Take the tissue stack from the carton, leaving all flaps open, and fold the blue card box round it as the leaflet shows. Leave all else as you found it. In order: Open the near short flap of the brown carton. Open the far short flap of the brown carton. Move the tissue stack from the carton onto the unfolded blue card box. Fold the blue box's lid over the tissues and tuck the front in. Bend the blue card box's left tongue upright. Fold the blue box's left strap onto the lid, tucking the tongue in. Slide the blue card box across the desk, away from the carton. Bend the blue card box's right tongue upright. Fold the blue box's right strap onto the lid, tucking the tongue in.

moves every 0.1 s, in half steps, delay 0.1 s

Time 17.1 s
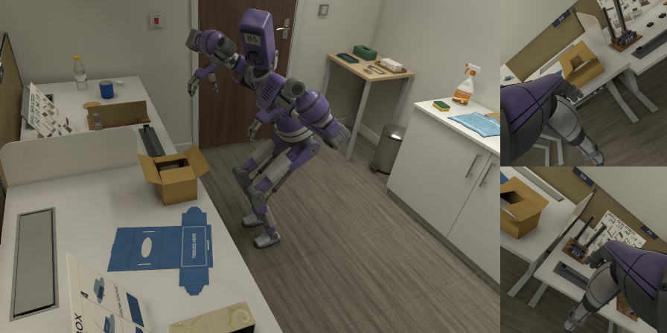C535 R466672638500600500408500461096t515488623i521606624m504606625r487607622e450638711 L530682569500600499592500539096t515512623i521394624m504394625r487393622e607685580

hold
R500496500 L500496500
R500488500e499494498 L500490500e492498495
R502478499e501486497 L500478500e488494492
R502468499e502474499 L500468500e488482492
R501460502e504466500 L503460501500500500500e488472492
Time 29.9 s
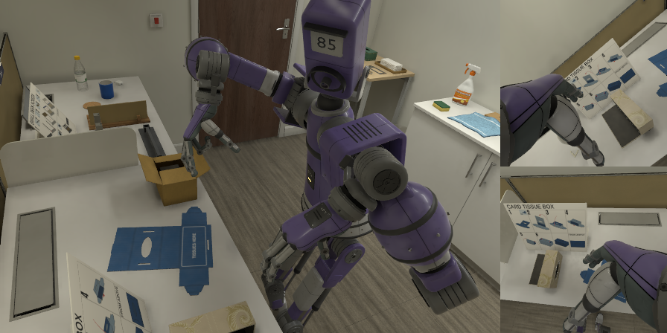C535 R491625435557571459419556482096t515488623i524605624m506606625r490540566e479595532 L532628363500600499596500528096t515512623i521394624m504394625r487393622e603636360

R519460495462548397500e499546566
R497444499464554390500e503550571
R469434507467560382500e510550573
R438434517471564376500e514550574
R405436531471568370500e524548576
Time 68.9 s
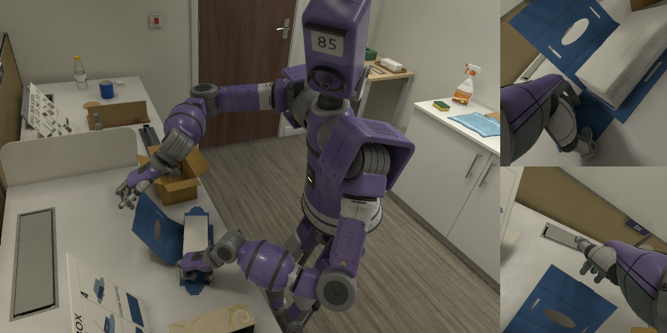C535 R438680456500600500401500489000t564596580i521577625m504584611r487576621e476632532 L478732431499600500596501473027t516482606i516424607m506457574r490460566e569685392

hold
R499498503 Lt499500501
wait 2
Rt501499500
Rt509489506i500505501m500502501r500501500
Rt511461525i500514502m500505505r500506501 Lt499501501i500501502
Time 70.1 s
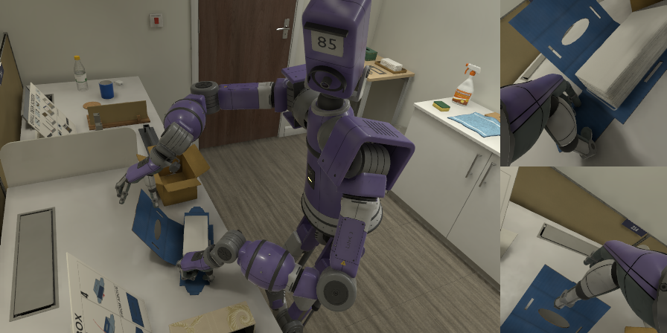C535 R437678457500600500401500489094t525496625i521604625m504605625r487604622e476631535 L478732432499600500596502473027t516482607i516425608m506457574r490460566e569685392

Rt490492498
hold
Ri501510496m500512498r499510497
Ri501509496m500516496r498517493
Ri501509496m500515496r499516493
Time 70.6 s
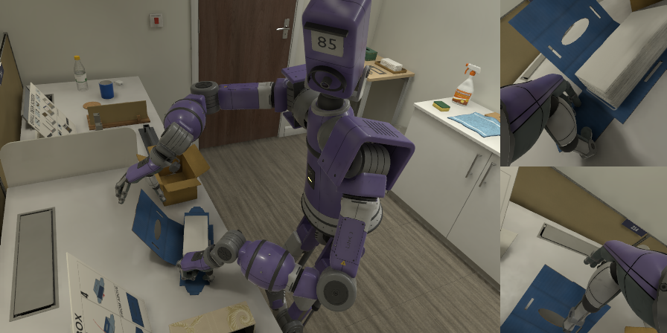C535 R437678457500600500401500489096t515488623i522611622m504616624r486615619e476631535 L478732432499600500596501473027t516482607i516424608m506457574r490460566e569685392

Ri501511495m500511497 Li500500501
Ri501512494m500508498r500504498
hold
Rm500502499
hold
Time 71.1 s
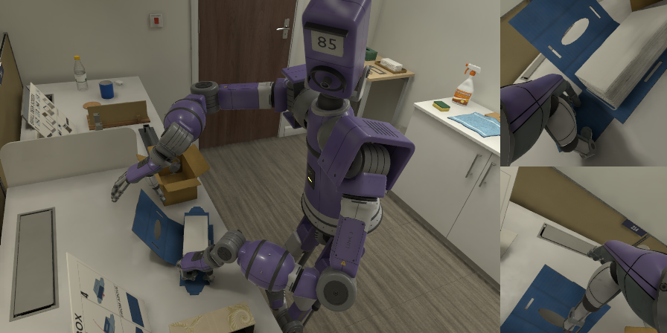C535 R437678457500600500401500489096t515488623i523624615m504629620r486625614e476631535 L478732431499600500596501473027t516482606i516424607m506457574r490460566e569685392

Li500500501
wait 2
R498512505e500498506
R494528513
R492546524
R492560531500502500500
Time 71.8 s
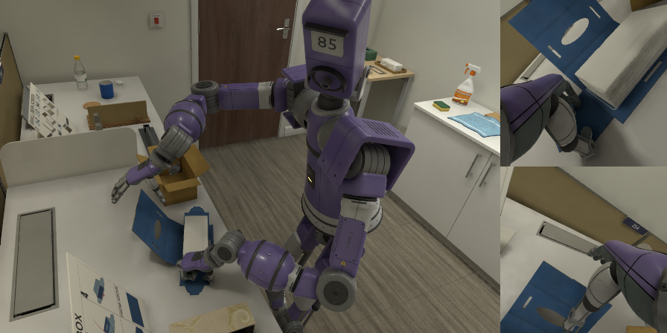C535 R436682459500600500401500489096t515488623i523624615m504629620r486625614e476631536 L478732431499600500596501473026t516482606i516424607m506457574r490460566e569685392

R489574538 Lt498502500
R488584543500502500500e514534531
R492582541e515530529
R498576535498502501500e515530524 Li500499502
R510560522499502503500
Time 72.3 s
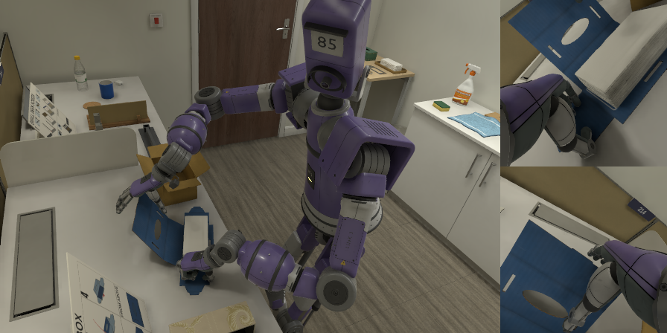C535 R434702470500600500400500491096t515488623i523624615m504629620r486625614e479640544 L478732432499600500596501473027t516482606i516424607m506457574r490460566e569685392

R523550511
R529542502501500502500 Lt500502501
R529544502501500502500
R525546499500500504500i501500500
R517548500500500506500
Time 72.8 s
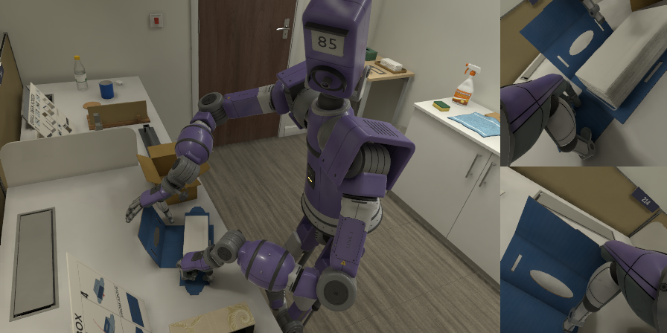C535 R440714472497600499400497492096t515488623i523624615m504629620r486625614e483647546 L478732431499600500596501473027t515482607i516424608m506457574r490460566e569685392

R515560501501500504500e508526493
R506552500500500506500i501499501r499499500
R501538497500500506500i500499501
R499526498500500504500i499499501 Lt501502500
R495504498i498499500r500501500 Li499498501
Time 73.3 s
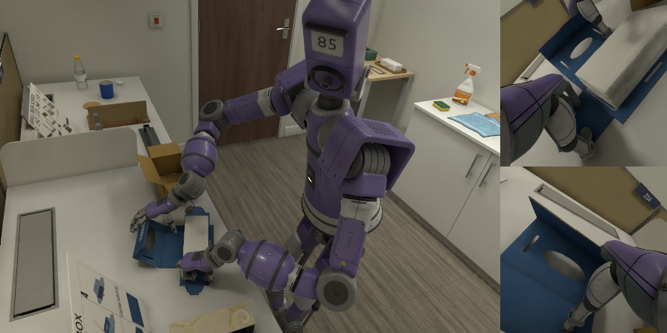C535 R441726472492600499401492492096t515488623i524624615m504629620r485624614e485653545 L478732431499600500596501473027t515482607i516424608m506457574r490460566e569685392

R493482498501500497500i498499501 Lt501501500
R489458500502500493500
R485442499501500491500 Li499498502
R479426495501500491500i501501499e482454504
R476416494i502501499e481450501 Lt502502501
